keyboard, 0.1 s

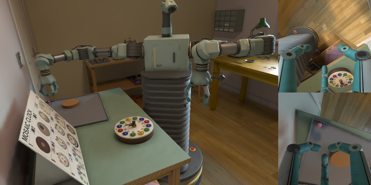R -620 497 1207, 2 100 0, 98 -2 17, 22, tips 0 -19 133, 16 9 133, -16 10 132. L 266 420 861, 0 100 0, 24 0 -97, 80, tips 0 48 147, 42 -24 147, -41 -24 146. Base. Camera 1368, -2 39 92, 100 6 0

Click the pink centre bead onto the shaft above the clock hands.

R> a7 f11 w4 e1
